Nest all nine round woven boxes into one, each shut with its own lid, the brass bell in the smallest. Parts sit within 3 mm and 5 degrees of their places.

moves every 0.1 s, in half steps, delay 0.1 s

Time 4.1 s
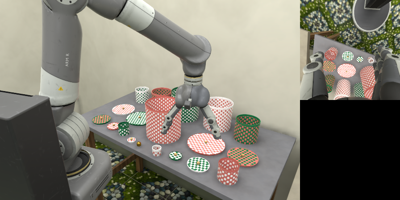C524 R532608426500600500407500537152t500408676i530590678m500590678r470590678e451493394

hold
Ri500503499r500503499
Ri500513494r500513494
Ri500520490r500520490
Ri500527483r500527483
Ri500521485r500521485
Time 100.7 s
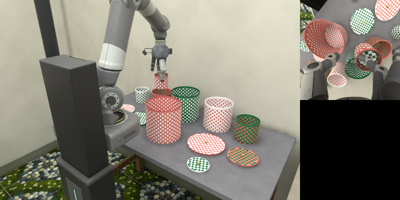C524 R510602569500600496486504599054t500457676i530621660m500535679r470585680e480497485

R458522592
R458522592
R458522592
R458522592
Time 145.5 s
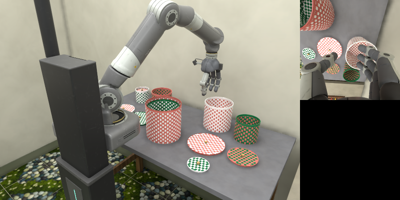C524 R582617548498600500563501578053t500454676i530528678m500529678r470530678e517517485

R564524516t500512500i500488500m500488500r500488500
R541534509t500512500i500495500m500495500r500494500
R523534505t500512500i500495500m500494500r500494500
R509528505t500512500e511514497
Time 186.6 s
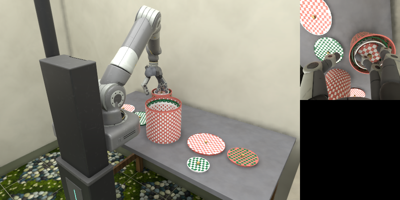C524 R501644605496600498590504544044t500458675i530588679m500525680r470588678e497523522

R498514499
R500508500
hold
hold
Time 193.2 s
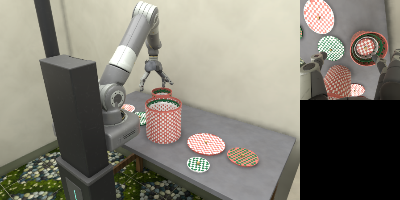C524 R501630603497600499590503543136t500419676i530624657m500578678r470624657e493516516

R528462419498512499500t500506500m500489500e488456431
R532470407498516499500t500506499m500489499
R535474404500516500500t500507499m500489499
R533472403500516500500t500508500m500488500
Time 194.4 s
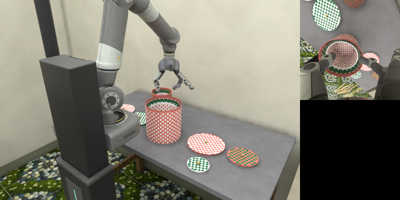C524 R523614540498600501600502508060t500448676i530624657m500531661r470625657e468493476

R535500402498516499500t500512485m500494499
R535500402498516499500t500512485m500495500
R534500402498516499500t500510490
R534502400496516499500t500508496
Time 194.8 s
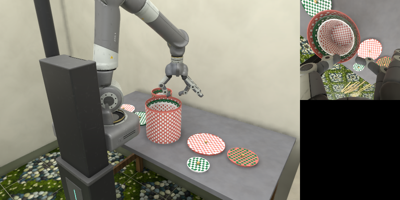C524 R531614518498600501600502494036t500464660i530624657m500524660r470625657e461492472

R534502400496516499500t500506499
R534516408498516499500t500505501
R530544419498514499500
R528566427498512499500t500504499i500499500m500497498r500499501
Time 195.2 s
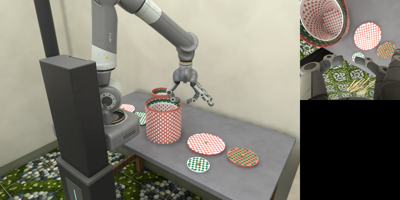C524 R539617496499600501598501482027t500471658i530624657m500522660r470625657e464492470

R526574433498512499500t500503500i500500499m500500499r500500499
R523576434499512497500t500501499i500499500m500497499r500499500
R521578435499510497500t500503499i500496504m500494498r500497503
R523578436499510497500t500501500i500501500m500502501r500505496e574520479
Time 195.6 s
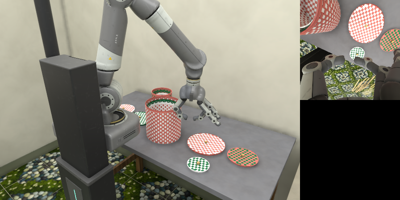C524 R543632483498600501597502474023t500474658i530623658m500521659r470621660e474494469

R525580435499512497500i500502499r500505496
R522576438499512497500
R519572447499510497500i500501499
R515566461499506497500r500501499
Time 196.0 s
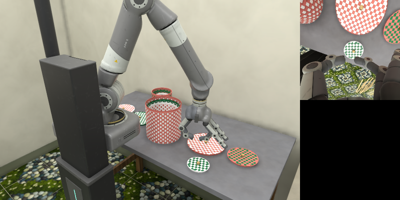C524 R549651466499600500594501465024t500475658i530625657m500522660r470624658e496502463

R510558476499504497500
R506548489
R503534497
R501522498i500502498
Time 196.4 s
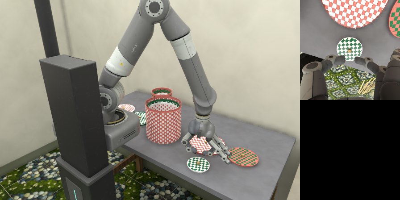C524 R551663461499600500593501462024t500475658i530623658m500523660r470625657e505507461

R500512500
R499506502
hold
R500500500
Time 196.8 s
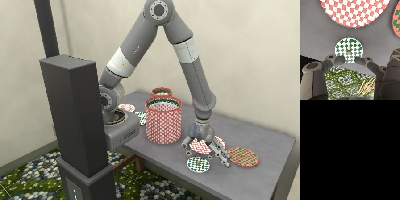C524 R551666461500600500593500462024t500475658i530623659m500523660r470625657e507508461

hold
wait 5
R500512500
R497524501
R497526501
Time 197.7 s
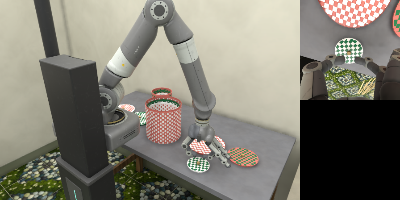C524 R551668461500600500593500463024t500475658i530623659m500523660r470625657e509510461

R497522501
R500520500
R500520500
R500520500
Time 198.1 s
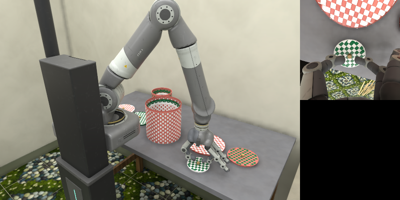C524 R550673461500600500593500462024t500475658i530623659m500523660r470625657e513513461

R500518500
R500510500
hold
hold
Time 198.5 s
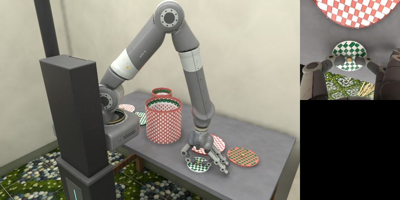C524 R550676462500600500593500463024t500475657i530623659m500522660r470625657e515514461

Rt500505501i500502498m500496501
hold
Rm500495500
Rt500504500m500495500
Rm500495500
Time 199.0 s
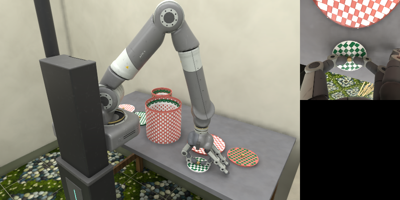C524 R550675462500600500593500463015t500480658i530622660m500518660r470625657e515514461

Rt500503500m500495500
Rt500499500m500499500
Ri500501499m500499499r500498502
Rr500497503
R500502500i500500499
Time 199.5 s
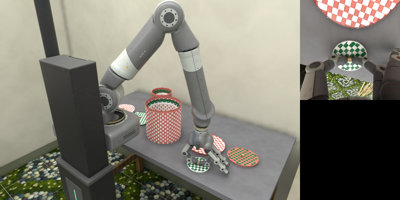C524 R550676461500600500593500463011t500481658i530621660m500515660r470624658e515514461

Ri500500499
hold
hold
R500488500
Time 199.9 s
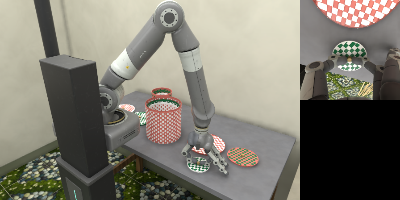C524 R550676461500600500593500462011t500480657i530616664m500515659r470622660e515514461

R500472500
R499452502t500501500i500505496m500499500r500499501
R497438510
R492430531
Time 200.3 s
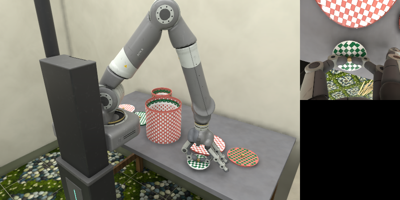C524 R550668462500600500593500462011t500480658i530617664m500515660r470621660e507508462

R487426553
R485422567
R484424570
R484424570
